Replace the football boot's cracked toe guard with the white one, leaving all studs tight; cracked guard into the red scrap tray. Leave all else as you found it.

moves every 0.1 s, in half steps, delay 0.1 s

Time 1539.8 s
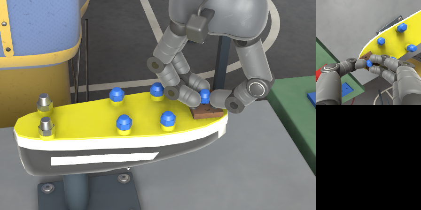C538 R521597381500600500411500545005t500484659i515512661m485512661e417464396

Rt500502498i500499499m500498498
R502498501500498500500t500505497i500499498m500498497
R502498501500496500500t500507497i500499498m500497497
Rt500504498m500497498
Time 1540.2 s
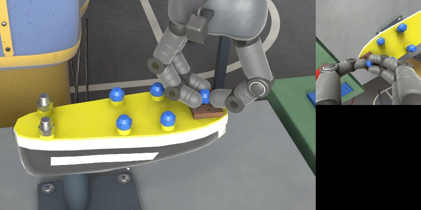C538 R520597381500600500410500543004t500485658i515511660m485511660e417464396

Rt500501500i500499500m500499500
Rt500498501i500500501m500500501
Rt500496500i500502500m500502500
Rt500495500i500503500m500503500
Rt500495500i500505500m500504500
Rt500495500i500510500m500510499
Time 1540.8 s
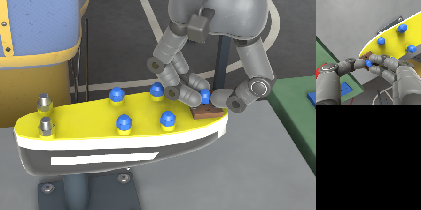C538 R520597381500600500410500543009t500481658i515512660m485513661e417464396

Rt500498500i500507500
Rm500505499
Rm500501500
Rm500499500
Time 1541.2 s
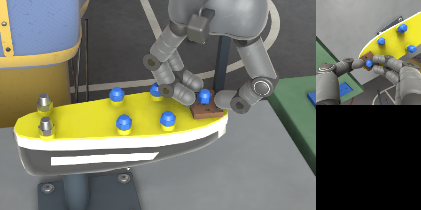C538 R520597381500600500410500543021t500477659i515520660m485521660e417464396

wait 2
R500498503500504500500t500504500i500496500m500497500
Rt500505500i500495500m500495500
Ri500495500
Rt500504500i500495500m500495500
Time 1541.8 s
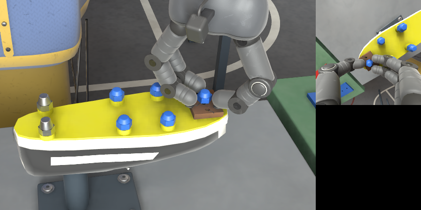C538 R521597381500600500411500545014t500481659i515517660m485518660e417464396

Rt500503500i500495500m500495500
Rt500503500i500495500m500495500
Rt500499500i500494500m500495500
Ri500500499m500495500
